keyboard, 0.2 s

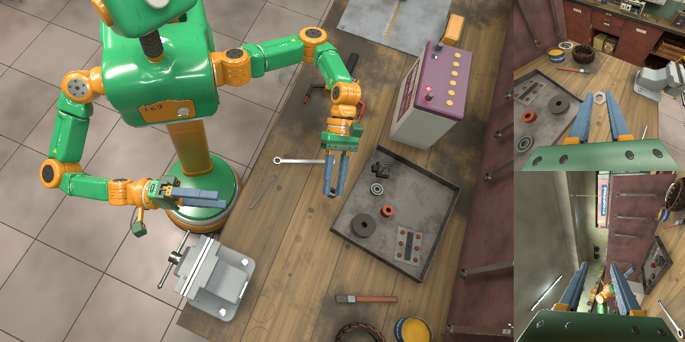R -57 687 222, 96 -25 -15, 24 97 -4, 42. L 213 791 285, -7 55 -84, -97 -22 -6, 24. Camera 964, 3 92 39, 100 -4 0

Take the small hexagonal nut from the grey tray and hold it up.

R> d6 f3 s1 i5 q2 l5 L> a39 r25 s7 k5 e5 j2 x24
